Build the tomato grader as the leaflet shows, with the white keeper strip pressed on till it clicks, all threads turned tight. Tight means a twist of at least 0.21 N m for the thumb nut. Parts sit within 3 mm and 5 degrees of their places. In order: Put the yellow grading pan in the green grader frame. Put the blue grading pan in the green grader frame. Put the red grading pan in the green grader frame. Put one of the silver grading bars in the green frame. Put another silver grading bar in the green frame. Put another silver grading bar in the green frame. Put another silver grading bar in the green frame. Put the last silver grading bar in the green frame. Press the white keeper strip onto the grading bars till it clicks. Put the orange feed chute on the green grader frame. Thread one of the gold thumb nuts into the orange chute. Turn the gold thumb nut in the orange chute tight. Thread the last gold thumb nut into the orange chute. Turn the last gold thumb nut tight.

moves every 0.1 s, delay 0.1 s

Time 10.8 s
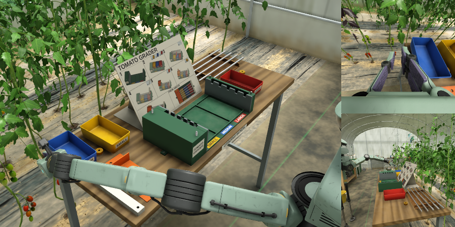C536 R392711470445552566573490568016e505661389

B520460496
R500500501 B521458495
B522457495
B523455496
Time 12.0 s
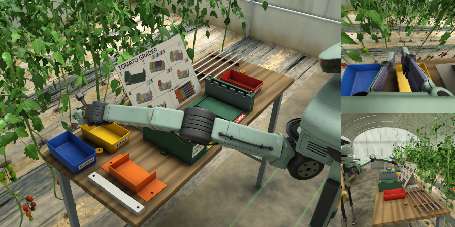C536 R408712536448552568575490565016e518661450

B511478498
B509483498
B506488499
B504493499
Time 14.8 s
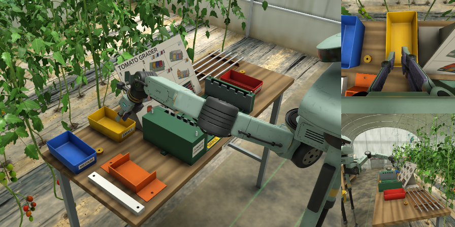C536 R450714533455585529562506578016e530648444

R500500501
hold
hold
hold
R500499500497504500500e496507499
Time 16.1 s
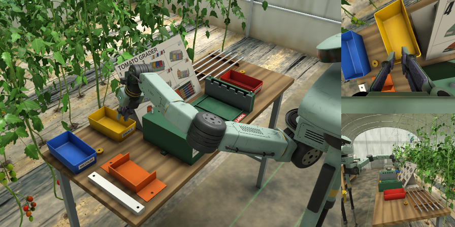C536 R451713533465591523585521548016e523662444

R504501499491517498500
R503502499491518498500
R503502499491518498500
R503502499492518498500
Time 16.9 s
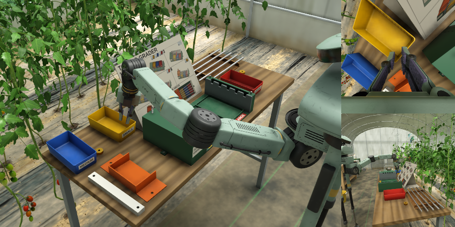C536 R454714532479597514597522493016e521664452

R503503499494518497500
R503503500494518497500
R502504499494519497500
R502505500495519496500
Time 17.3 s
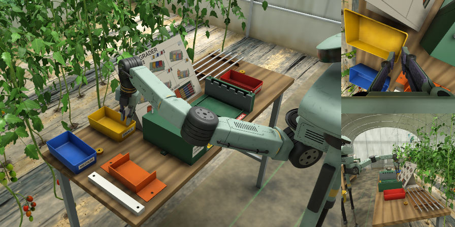C536 R455715531487599509592515465016e520666456

R502505499495517496500
R502506500496514497500
R501507500497511498500
hold
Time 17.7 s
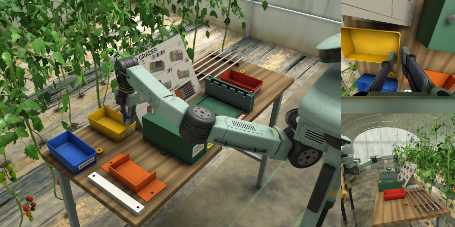C536 R456717531494600505581508442016e519668460

hold
R500500500500500500500
hold
R500502500
R499511501
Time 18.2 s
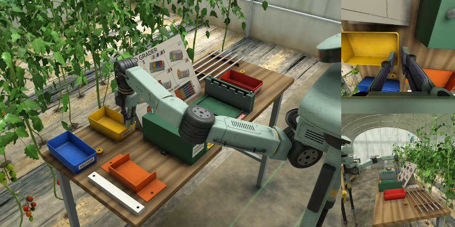C536 R456718531495600504578506438016e518669461

R499521501
R499527501
R499526501
R499519501
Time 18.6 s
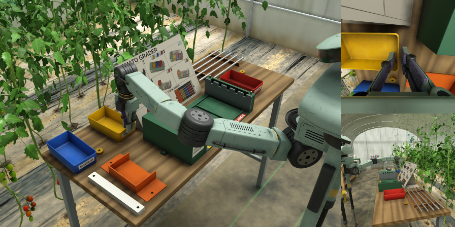C536 R456726531495600503578506438016e517672461

R500513501
R500507500
hold
hold
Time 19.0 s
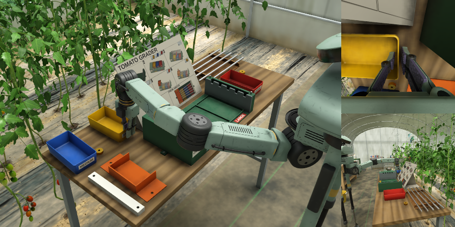C536 R456732532495600504578506438016e517675460

R500499500500500500484
hold
R500500500
hold
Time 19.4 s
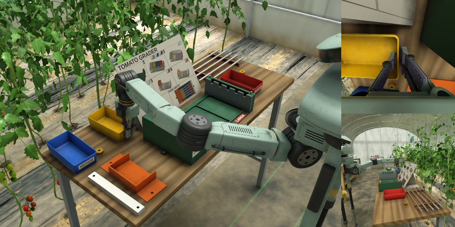C536 R456732532495600504578506438009e517675460

hold
hold
hold
hold
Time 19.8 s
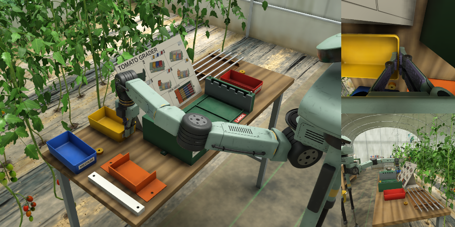C536 R456732532495600504578506438002e517675460

hold
hold
R500486500
R500471500
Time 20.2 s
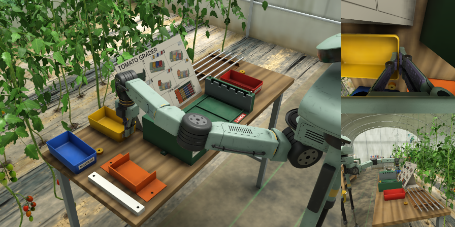C536 R456732532495600504578506438002e517675460

R501454499
R503447498
R505442495
R508445493500501500500
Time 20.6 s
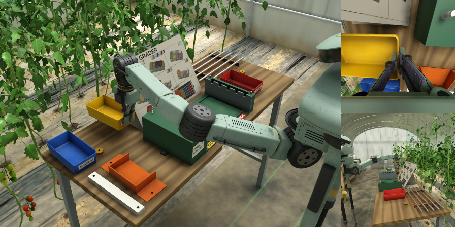C536 R457712531495600504578506438002e519667462

R511447489
R516449485
R523456477
R530463472
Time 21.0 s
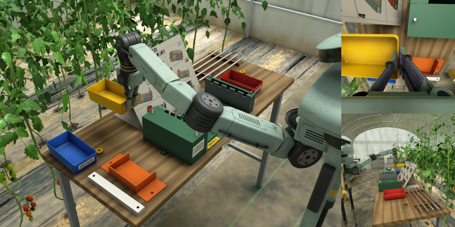C536 R462690526495600504578506437002e523657461

R536477466
R540489466500501499500
R547496474e514501454
R552496486e512504463
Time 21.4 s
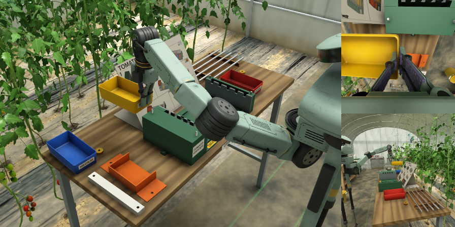C536 R478681512495600504577507437002e530650443

R555496498
R557495507e507500486
R554495515500501499500e500504496
R552497519e499500502
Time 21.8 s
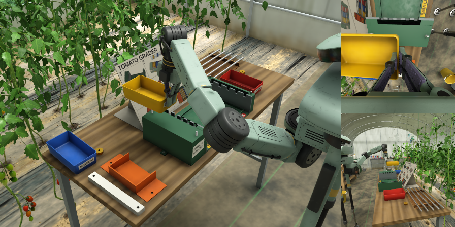C536 R501679511495600503577506437002e535650431

R553501521
R552508521
R550519520e493505507
R544530518e486516508
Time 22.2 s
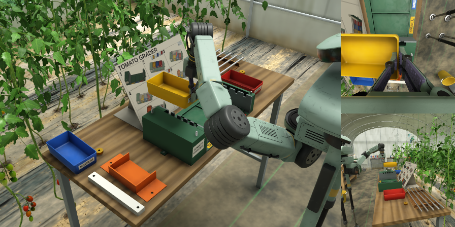C536 R523681519495600503577506436002e535648432

R535540515501501499500e486519506
R527548511
R518551507
R511550504
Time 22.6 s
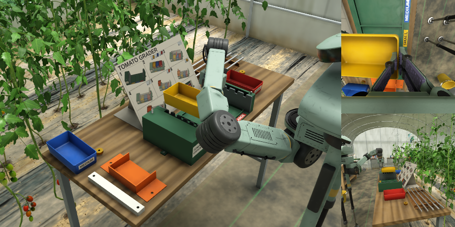C536 R536698525495600503576506436002e530654435

R505540502
R502527501
R501513500
hold
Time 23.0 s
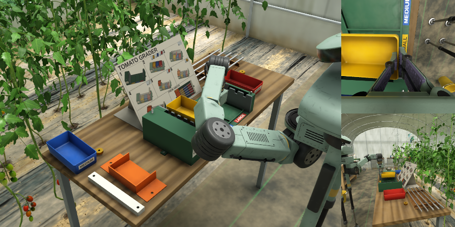C536 R539714525496600504576505436002e527661434

hold
hold
hold
R499509501501500502500
R499518501502500503500
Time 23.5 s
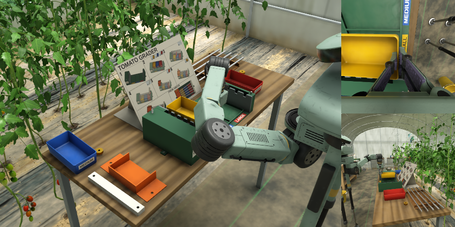C536 R539714525496600504576506436002e527661434

R500524501
R500525500
R500523500
R500519500
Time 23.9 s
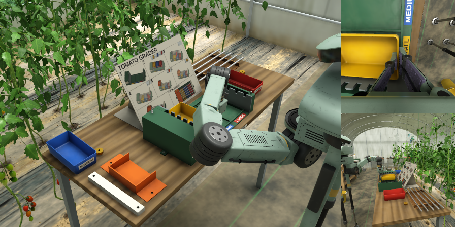C536 R538724526493600505576508436002e526664434

R500514500
R500510500
R500505500
hold
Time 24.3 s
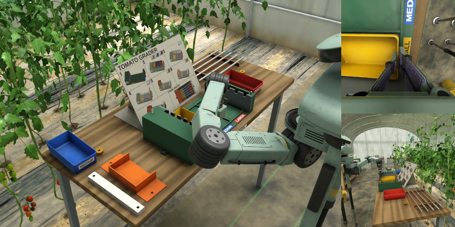C536 R538730526494600505576508436002e525667434

hold
R500500500500500500510
R500500500500500500508
hold
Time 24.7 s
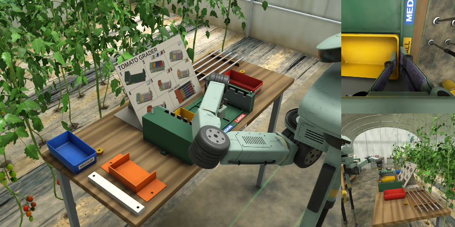C536 R538730526494600505576508436009e525667434

hold
R500497500
R501486499
R501473499
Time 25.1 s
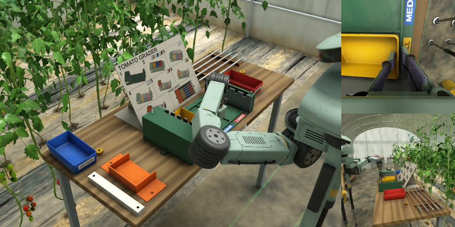C536 R538729526494600505576508436014e525667434

R498460498501497501503
R492452498503493502500e506491495
R481453496504490503500e504499491
R469460493505487504500e505501489
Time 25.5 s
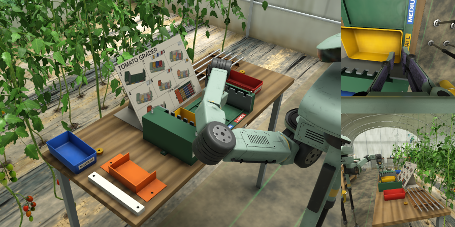C536 R536712525491599508580512441017e528662432

R457470491506485504500e508500485
R451480490507484504500
R449490490508484504500
R450497490508483504500
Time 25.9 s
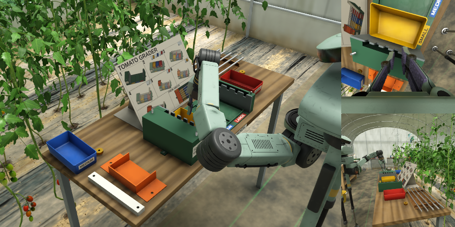C536 R518700521483598514590521461017e530663426

R452500491509483504500
R454501491509484504500
R455502491509484504500
R456503491510484503500
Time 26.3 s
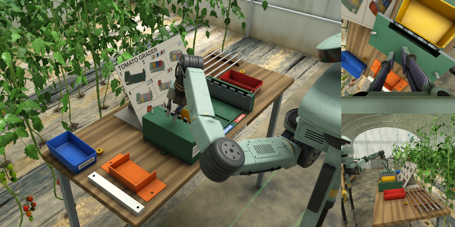C536 R498700518475594521595529486017e532666420

R455502492511484503500
R456502492511485503500
R457502492511485503500
R457502492511485502500
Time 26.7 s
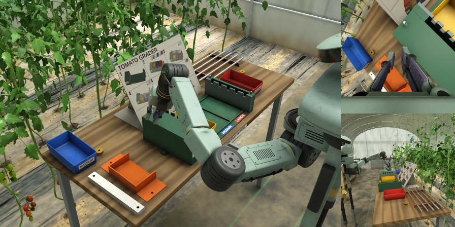C536 R479701514466589529594532513017e533671417

R456502492512485501500
R456502492512486501500
R454502491513485501500
R452502491513486501500
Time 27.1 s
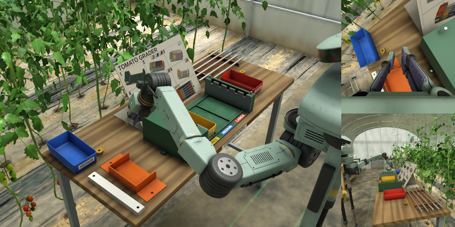C536 R461701511459584536588528538017e532677416

R450502491513486501500
R448504491513486501500
R448508491513487501500
R448514492513489500500
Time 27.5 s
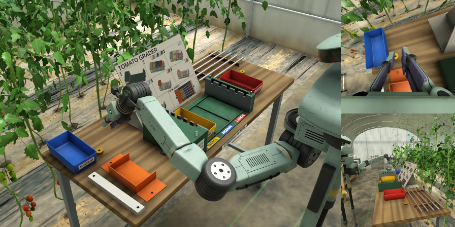C536 R439702507451577541579519559017e529683418

R454523495512490500500
R463529499510492500500
R477527502506495501500
R487522502503497501500
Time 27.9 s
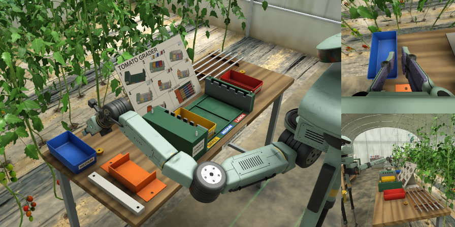C536 R422712505446570546570507571017e525692424

R496512503
hold
hold
hold
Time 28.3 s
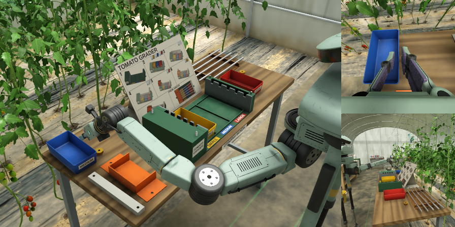C536 R420716506445569546569507572017e524696425

R497508503501500500500
R493517506
R490523508
R489522508500499500500
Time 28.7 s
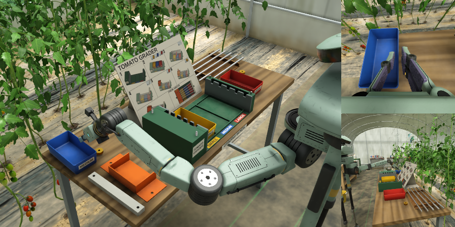C536 R418721508445569547569506572017e523698426

R491520508
R492517506
R494512504500500500500
R496508503
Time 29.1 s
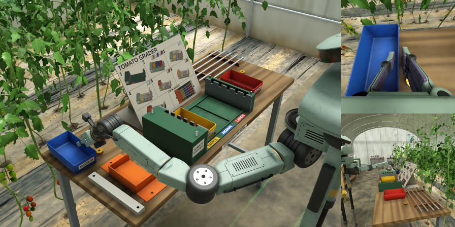C536 R414729511445569547569506573017e521701431

R498504502
R499501501
hold
R500500500500500500483
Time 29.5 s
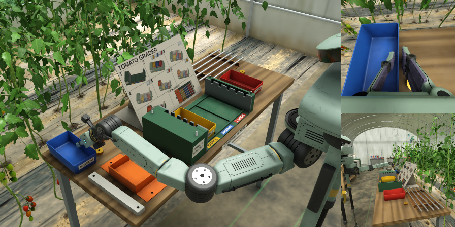C536 R413731511445569547569506573017e521702432

hold
hold
hold
hold
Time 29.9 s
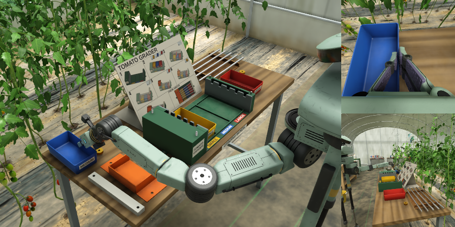C536 R413731511445569547569506573003e521702432

hold
hold
hold
hold
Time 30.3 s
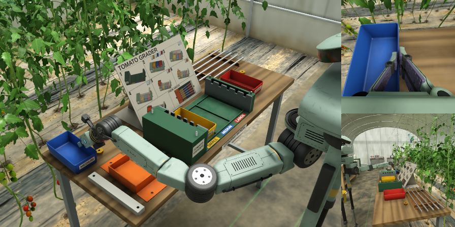C536 R413731511445569547569506572002e521702432

hold
R500486500
R501472500
R505457501
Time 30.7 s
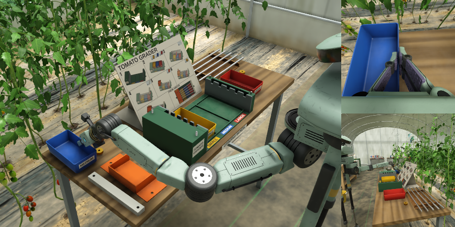C536 R413727511445569547569506573002e521701432

R509450503
R516448505
R524452508
R532459510500499500500
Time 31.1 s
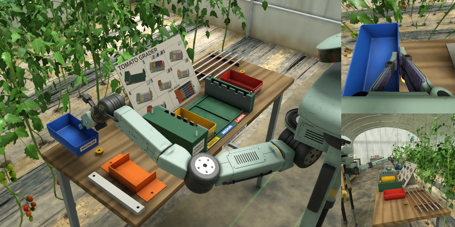C536 R418707513445569547568506573002e521691432

R538465512
R544472515
R547480516e509489486
R550486517e509492486
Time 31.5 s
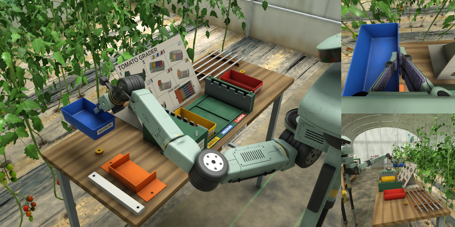C536 R435693518444569546568506573002e524682426

R551492517
R552496517
R553499518500499500500
R552500519
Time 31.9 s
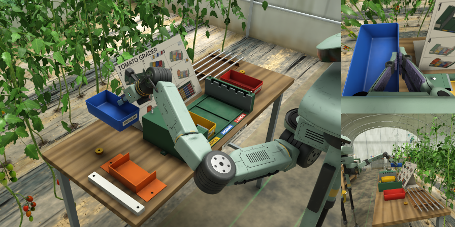C536 R457690525444569546567506574002e528679421

R552500520
R551500520
R550500521500500499500
R549500523
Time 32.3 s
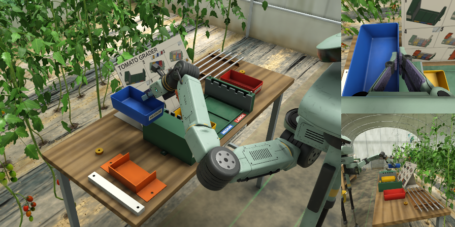C536 R479690533443568545566506574002e530674419

R549500524
R548500525499500500500
R548500526
R547500527500499500500
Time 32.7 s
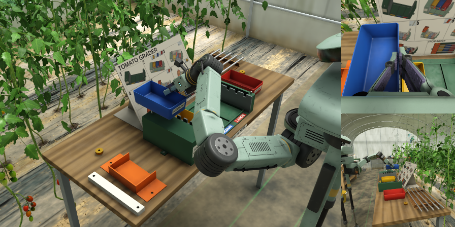C536 R500690543443569545566506575002e529667426

R546500528e488490537
R546500529e485497544
R545501530e484501550
R545504529e487501553
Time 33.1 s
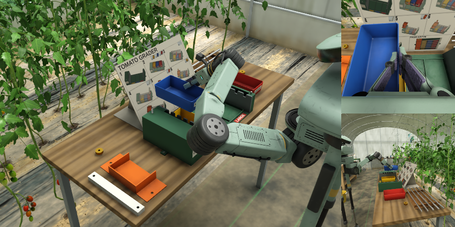C536 R520690554442569544565506576002e524662441

R546509529e493495554
R543518528500499500500
R538525524
R530534518
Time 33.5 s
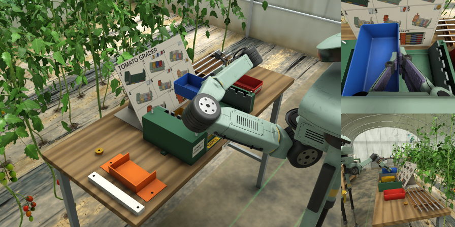C536 R538695566442569544564506576002e521660464

R521540513
R511535508
R505525503
R501512500
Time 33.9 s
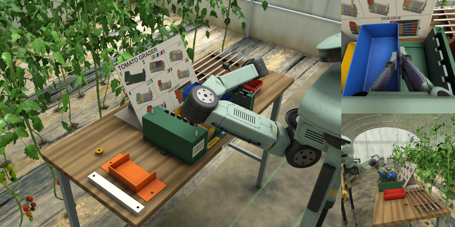C536 R546710571442568544565506576002e521661477

hold
hold
hold
hold
R501509499499500500500
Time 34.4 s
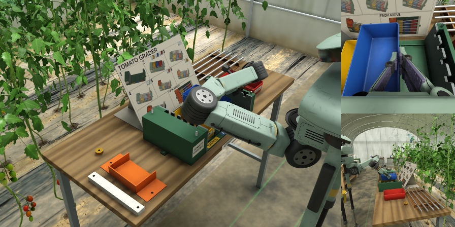C536 R546712571442569544565506576002e521662477

R501519499499500501500
R501525499
R501526499
R500523500
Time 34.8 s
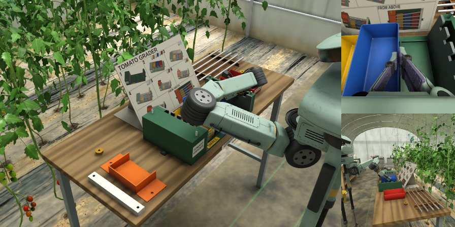C536 R547720571441569543565507576002e520665479

R500519500
R500515500
R500510500
R500505500
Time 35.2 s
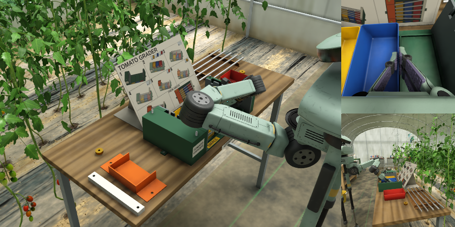C536 R547728571442569543565507576002e519669481

hold
hold
hold
R500500500500500500510
R500500500500500500508
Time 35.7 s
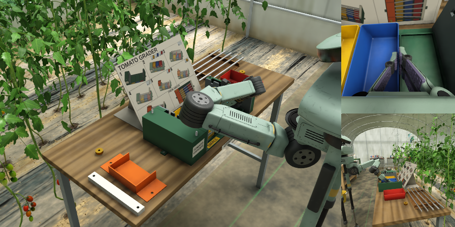C536 R547729571442569543565507576002e519669482

hold
hold
R502495498
R506488495
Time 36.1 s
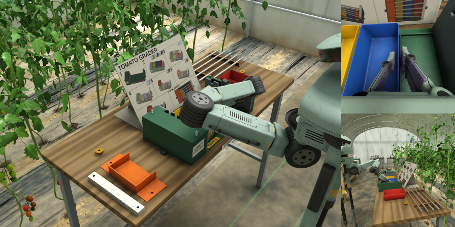C536 R547729571442569543565507576014e519669482

R509483493
R510482494
R508485495
R506489496
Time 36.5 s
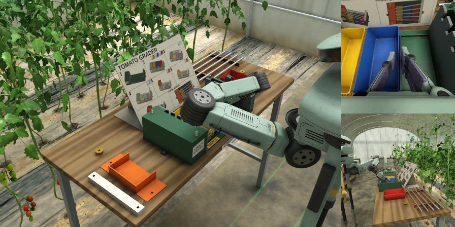C536 R550722568442569543565507576014e520666481

R503493498
R501497499
R500499500
hold
hold
